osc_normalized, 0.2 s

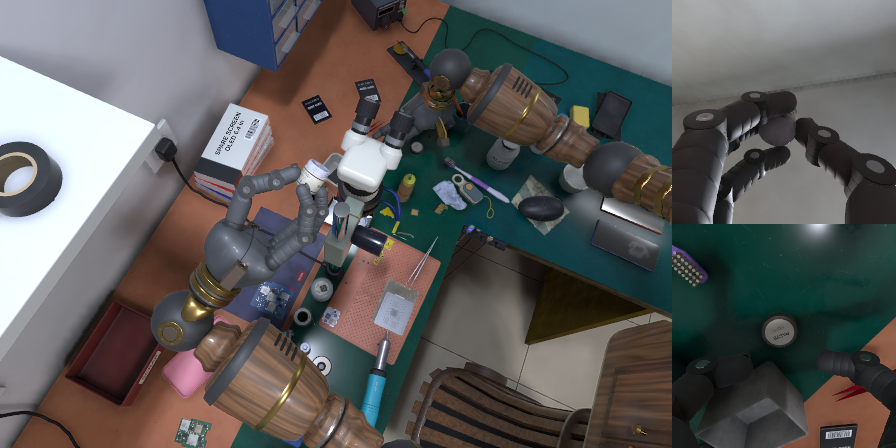R 524 -510 46, 3 3 -100, 76 65 4, 43, tips 0 -31 129, 23 102 129, 0 30 131, -23 101 130. L 608 -90 488, -34 -79 52, 88 -7 48, 21, tips 0 16 145, 23 -1 142, 0 -23 148, -23 -1 142. Camera 490 107 954, 12 -34 -93, -91 -42 4

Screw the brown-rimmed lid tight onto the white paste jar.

[0.003, 0.001, -0.004, 0.000, 0.000, 0.000, 0.32, 0.000, 0.000, 0.000, 0.000, 0.000, 0.000, 0.000, 0.000, 0.000, 0.000, 0.000, 0.000, 0.000, 0.000, 0.000, 0.000, 0.000, 0.000, 0.90, 0.000, 0.000, 0.000, 0.000, 0.000, 0.000, 0.000, 0.000, 0.000, 0.000, 0.000, 0.000]
